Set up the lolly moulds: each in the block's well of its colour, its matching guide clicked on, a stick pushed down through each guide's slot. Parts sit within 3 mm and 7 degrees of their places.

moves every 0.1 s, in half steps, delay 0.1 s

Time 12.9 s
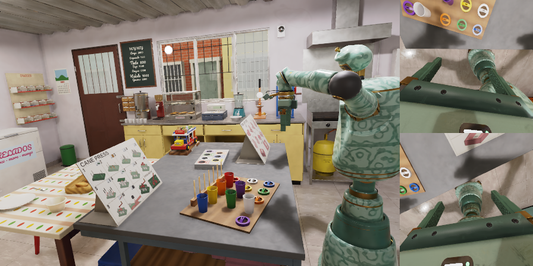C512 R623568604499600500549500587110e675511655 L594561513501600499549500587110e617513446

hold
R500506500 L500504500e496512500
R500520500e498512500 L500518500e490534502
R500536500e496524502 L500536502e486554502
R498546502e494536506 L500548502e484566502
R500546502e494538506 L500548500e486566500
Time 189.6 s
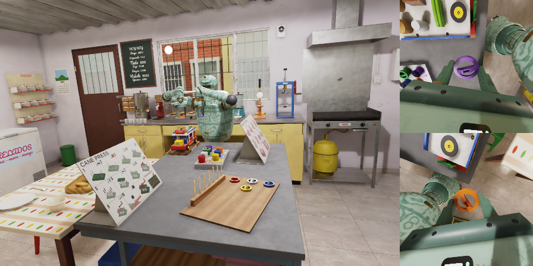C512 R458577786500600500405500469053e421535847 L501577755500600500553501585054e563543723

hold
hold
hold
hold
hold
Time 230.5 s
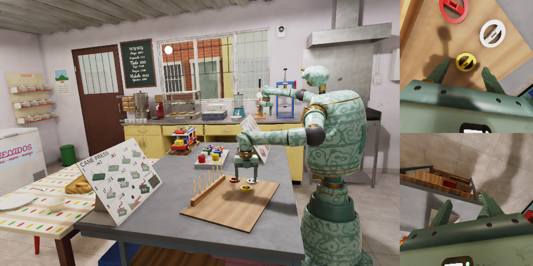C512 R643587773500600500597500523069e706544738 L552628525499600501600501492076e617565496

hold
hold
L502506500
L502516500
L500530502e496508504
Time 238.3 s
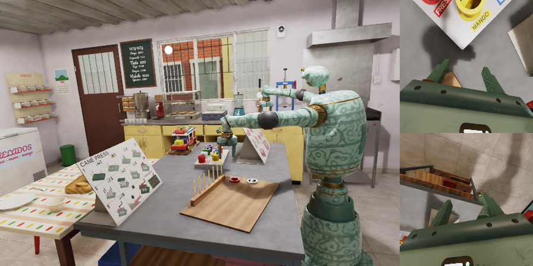C512 R643587773500600500597500523069e706544738 L537619592494599510595502531076e579552532

L551518405508492502500
L551516405508492500500
L549516405508494500500
L549518405508494502500e598538427
L549518407508492502500e604542435
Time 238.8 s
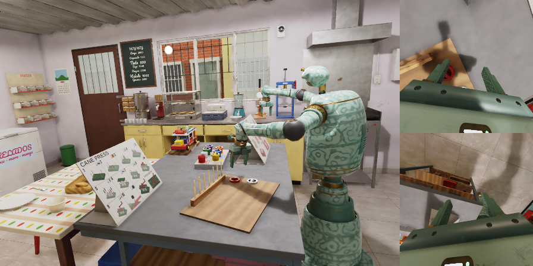C512 R643587773500600500597500523069e706544738 L551623567491598517593502538076e600561506

L549516409510492502500
L544516415508494500500
L534512435506496500500
L521508459
L511504480500498500500
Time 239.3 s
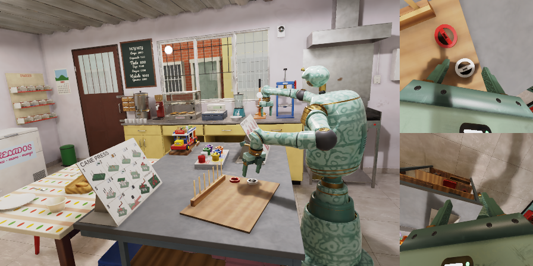C512 R644587772500600500597500523069e706544738 L563627546488596525590500543076e627569493

hold
hold
hold
L500516500e500510502
L498534502e496516504
L498540502
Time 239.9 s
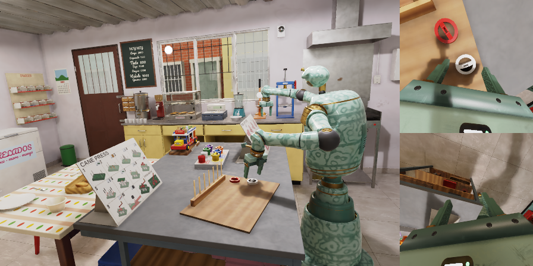C512 R643587773500600500597500523069e706544738 L563629545488596524590500544076e630571492

L500536500
L500520498
hold
hold
L502500500500500500466
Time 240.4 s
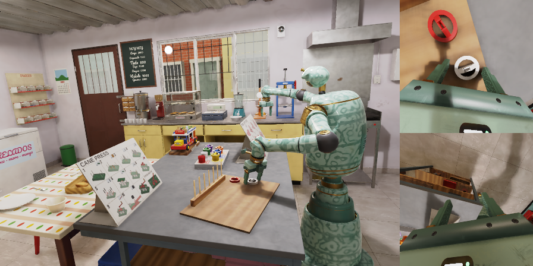C512 R643587773500600500597500523069e706544738 L563636545488596524590500544076e629572493

L502500500
hold
hold
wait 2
L500482500
L496466506
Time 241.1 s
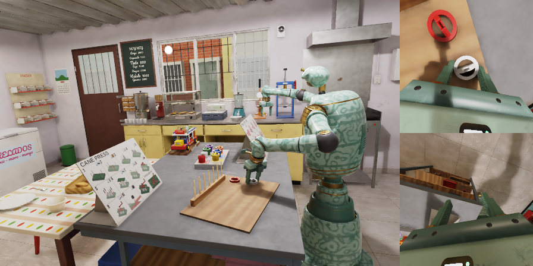C512 R643587773500600500597500523069e706544738 L563636545488596524590500544054e629572493

L481458533504496502500e474494507
L464458561506494504500e450490515
L452462577508494506500e433482522
L446466584508492506500e425480530
L445466588508490506500e423476536
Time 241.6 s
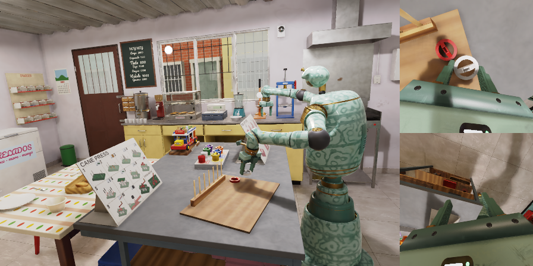C512 R643587773500600500597500523069e706544738 L556626556484595527588501547054e619569495

L447466589510492508500e427472540
L445466588510492508500e431470544
L445468588510492508500
L445468588510492506500
L445468586510492506500
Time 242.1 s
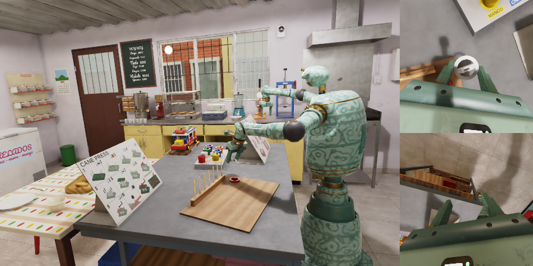C512 R643587773500600500597500523069e706544738 L540618581476591532584503554054e598561507

L445466586510492508500
L445466588510490508500
L445466588510490506500e452468571
L445466586512492506500e460470571
L445466586512492506500e464476575
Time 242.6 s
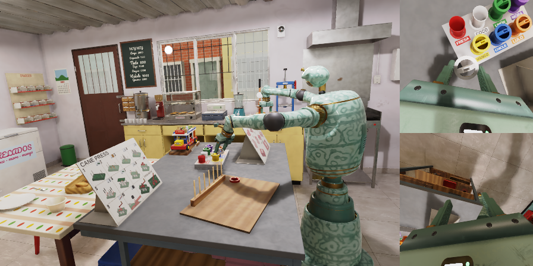C512 R643587773500600500597500523069e706544738 L524609605468587537579503561054e583552526

L447468587510492506500e468478579
L445470586510492508500
L446478584510492508500
L452510573510494506500
L464542555508496504500
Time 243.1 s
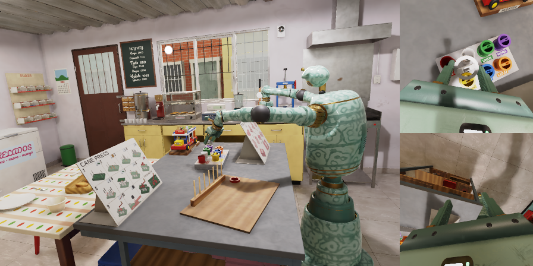C512 R643587773500600500597500523069e706544738 L509602629460581543574501567054e573547548

L479548529
L492538508502498502500
L498522498
hold
hold
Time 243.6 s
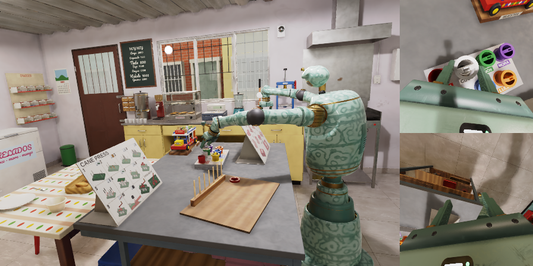C512 R643587773500600500597500523069e706544738 L503611637458579545573500569054e571552557

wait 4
L500498498
hold
L502498498
hold
L500502500
L500518502
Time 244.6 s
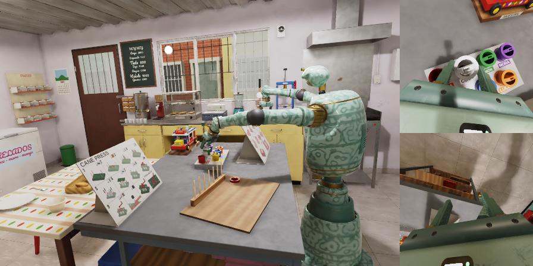C512 R643587773500600500597500523069e706544738 L503611636458579544573500569054e571552557

L500534504500500502500
L500538502
L500532502e498508510
L498518504500500498500
L496504508496500496500
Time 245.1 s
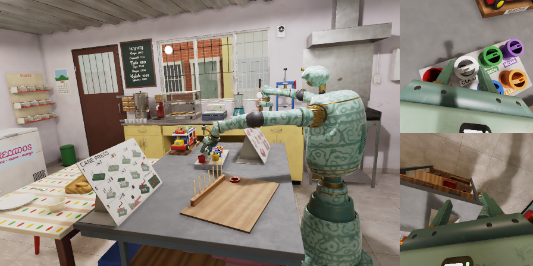C512 R643587773500600500597500523069e706544738 L503620637457579544573501569054e571555559

L494502506486500490500
L496502504479500481500
L498504502475498477500
L500504502475500477500
L502508500477500479500
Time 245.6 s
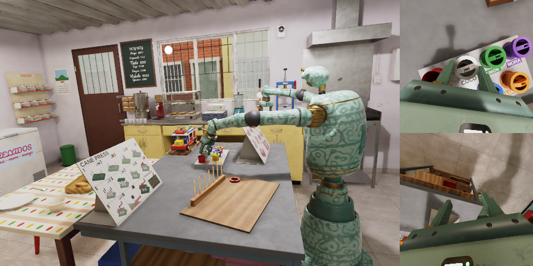C512 R643587773500600500597500523069e706544738 L502621638468589533572501569054e570556572

L504514498480500483500
L504528498488500490500
L502538500
L502538498
hold
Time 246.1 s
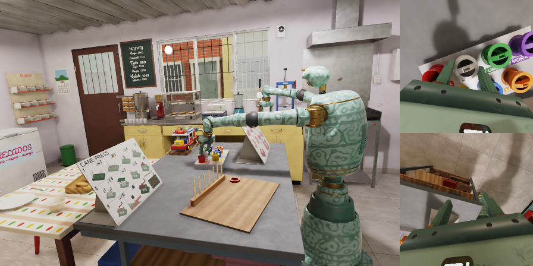C512 R644587772500600500597500524069e706544738 L502623638480596520573501569054e573561589

hold
L502530498
hold
hold
L502516500498500500500
